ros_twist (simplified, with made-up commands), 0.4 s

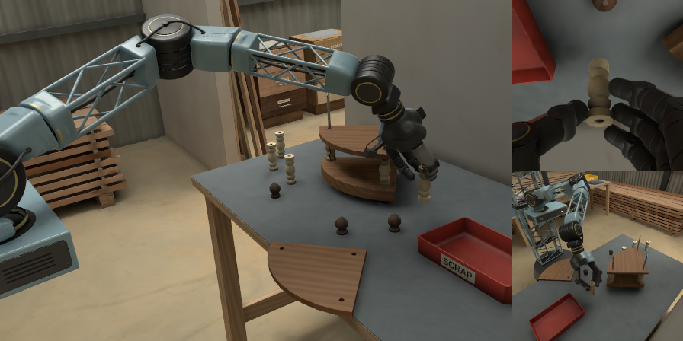R 962 -250 151, 49 -11 -87, 29 96 5, 25, tips 0 -23 175, 30 20 177, 0 26 178, -30 20 177. Base. Camera 13 -1014 684, 49 78 -39, 82 -57 -10

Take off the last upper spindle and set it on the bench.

twist: {linear: {x: -0.003, y: -0.011, z: -0.127}, angular: {x: -0.01, y: 0.00, z: 0.02}}
gripper: {position: 0.011}
thumb: {thumb_x: 0.000, thumb_y: 0.000, thumb_z: 0.000}
index: {index_x: 0.000, index_y: 0.000, index_z: 0.000}
middle: {middle_x: 0.000, middle_y: 0.002, middle_z: 0.000}
ring: {ring_x: 0.000, ring_y: 0.000, ring_z: 0.000}
cmd_vel: {linear: {x: 0.000, y: 0.000}, angular: {z: 0.000}}
